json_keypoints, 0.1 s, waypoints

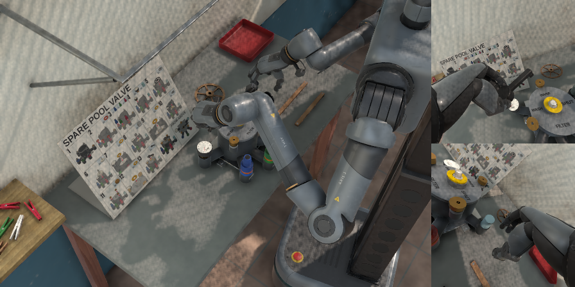R 406 -96 125, -1 0 -100, 99 17 -1, 50, tips 17 13 123, 27 80 125, 6 80 124, -13 40 66. L 486 184 223, -1 -26 -96, -100 6 -1, 24, tips 16 -26 123, 25 -68 124, 6 -64 124, -13 -42 57. Camera 127 1063 1407, 22 -55 -80, -93 -37 0
{"right": {"points": [406.4, -96.9, 244.6, 371.0, -102.3, 124.8, 440.0, -90.3, 124.4], "thumb": [17.1, 13.5, 123.4], "index": [26.6, 80.0, 125.0], "middle": [5.6, 80.0, 124.4], "ring": [-13.1, 40.0, 66.2]}, "left": {"points": [486.3, 216.0, 338.3, 463.8, 185.7, 222.3, 507.3, 183.0, 222.7], "thumb": [16.1, -25.9, 122.6], "index": [25.4, -67.8, 124.4], "middle": [5.6, -64.1, 124.2], "ring": [-13.5, -42.1, 56.5]}}

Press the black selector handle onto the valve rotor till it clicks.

{"right": {"points": [406.3, -96.9, 244.6, 370.7, -102.4, 124.9, 440.3, -90.3, 124.4], "thumb": [16.7, 13.0, 123.4], "index": [27.0, 80.6, 125.0], "middle": [5.6, 80.0, 124.3], "ring": [-13.2, 40.4, 65.8]}, "left": {"points": [464.4, 147.2, 318.9, 440.9, 121.3, 203.3, 467.7, 111.0, 203.7], "thumb": [22.9, -68.2, 101.8], "index": [23.4, -43.7, 115.3], "middle": [5.6, -41.1, 112.2], "ring": [-13.3, -41.3, 57.2]}}
